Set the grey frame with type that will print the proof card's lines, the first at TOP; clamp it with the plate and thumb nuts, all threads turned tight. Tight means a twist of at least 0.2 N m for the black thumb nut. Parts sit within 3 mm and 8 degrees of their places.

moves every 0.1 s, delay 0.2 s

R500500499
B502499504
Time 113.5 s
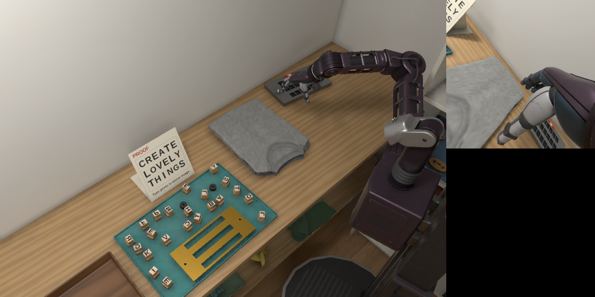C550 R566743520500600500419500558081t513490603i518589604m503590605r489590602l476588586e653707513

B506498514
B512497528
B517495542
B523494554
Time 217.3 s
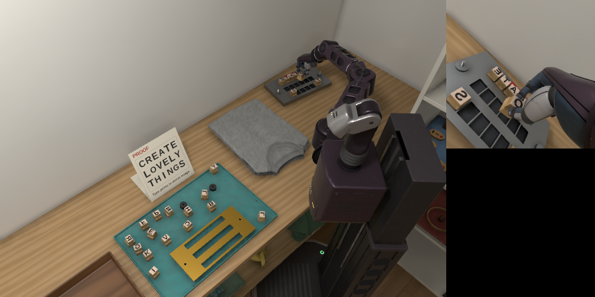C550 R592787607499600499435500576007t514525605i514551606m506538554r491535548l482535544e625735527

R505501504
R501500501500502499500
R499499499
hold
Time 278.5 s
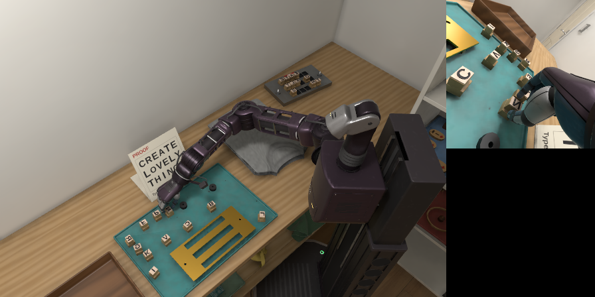C550 R454799435488599490423484438014t513521605i513558605m505537562r491534555l482533550e522753504

Rt500505500i500495500
Rt500505500i500495500
Rt500504499i500496499
R500499499t501507497i501492497m500500498r500500498l500500498
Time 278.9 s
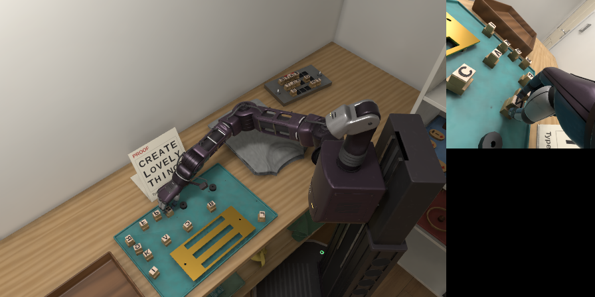C550 R454800435488599490423484438008t513525605i513554606m505537562r491534555l482533550e522754503

R500496499m500500497l501500498
R501490499t501510497i502490497r500500497
R501483499i501491498m500500497l501500498
R501477499i501492498r500500498
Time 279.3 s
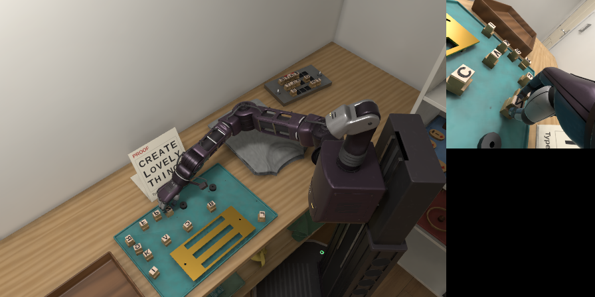C550 R454800435488599490423484438006t513525604i513552605m505537561r491534554l482533548e522753503

R501474499
R501476499i501491498m500500497r500500498l500500498
R501484499
R501493499
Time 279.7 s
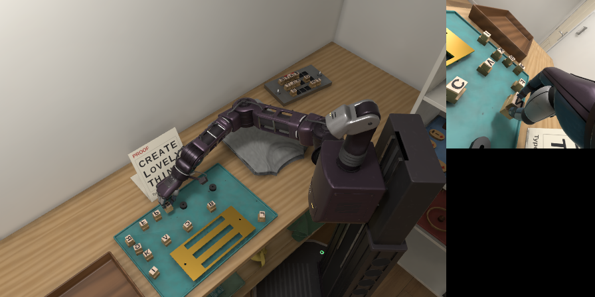C550 R454791435488599490423484438006t513526604i513552606m505537558r492534552l483533547e522750504

Rt500509498m500500498r500501498l500501499
hold
hold
R502493504e502493505
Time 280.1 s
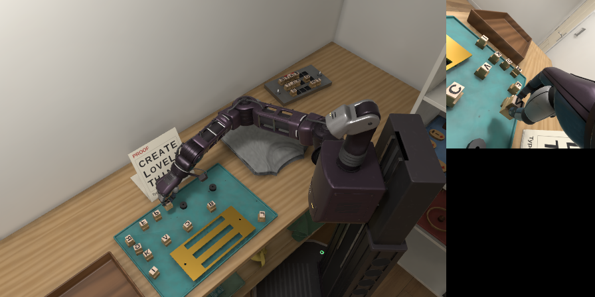C550 R454788435488599490423484438006t513526605i513552606m505537555r492534550l482533545e522748505

R504487510
R509483521
R513483532500501500500
R519479546500502500500
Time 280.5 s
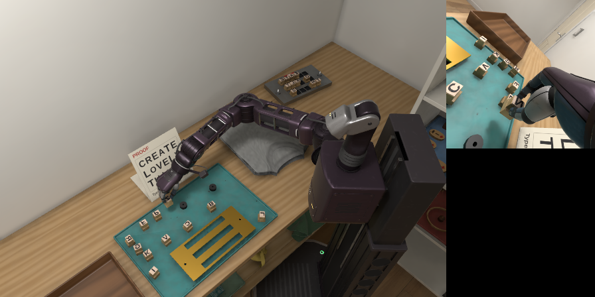C550 R455785438488599490423484438006t512526605i513552606m505537554r492534549l482534544e522746506

R524477556500503499500
R529477562500503499500
R532481563500504499500
R535486563500505500500
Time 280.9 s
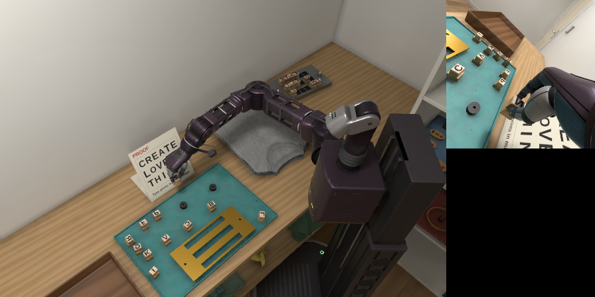C550 R462777456487599490421484440006t512526605i513552606m505537554r492534549l482534544e533742518

R537492563500506500500
R539495562500508500500
R540498561500509499500
R542500559500510499500
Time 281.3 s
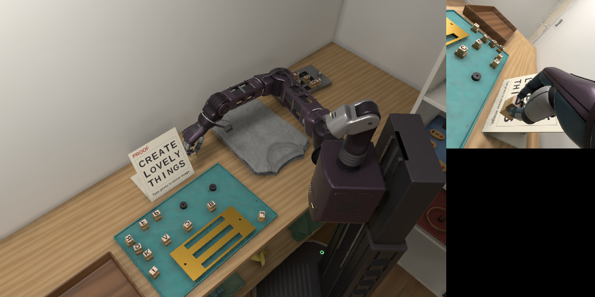C550 R474773478486599491418483445006t512526605i513552606m505537554r492534549l482534544e554739532

R543501559500511499500
R545502558500513499500
R545502557500515499500e563488499
R546504556500517499500e562491494
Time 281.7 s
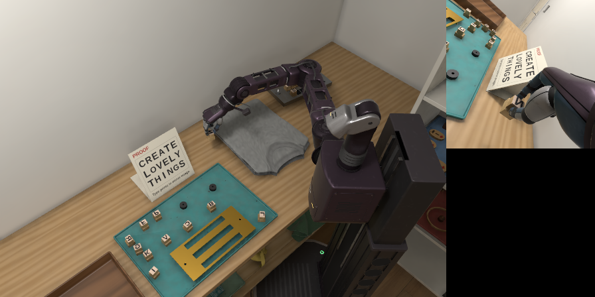C550 R492773504485599493411483458006t512526605i513552606m505537554r492534549l482534544e579734538

R546504555500518500500
R547506554501519500500
R547506553501520499500
R547507552500521499500
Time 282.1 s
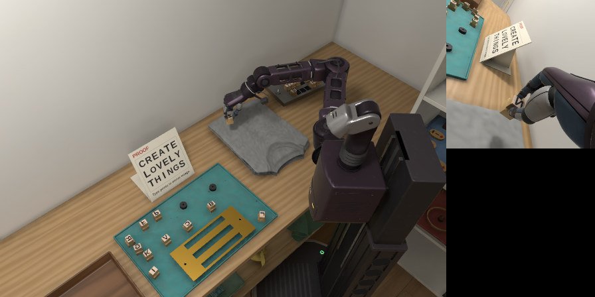C550 R510774526484599496404483480006t512526605i513552606m505537554r492534549l482534544e603730536

R547507552500522499500
R548508551501523500500
R549508550501524500500e532499481
R550508548500524499500
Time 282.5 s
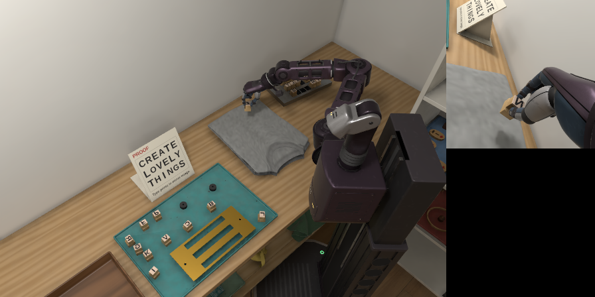C550 R527776544484599500401484504006t512526605i513552606m505537554r492534549l482534544e620726529

R551508548500524499500
R552508547500524499500
R553508545501524500500
R554508543501525499500
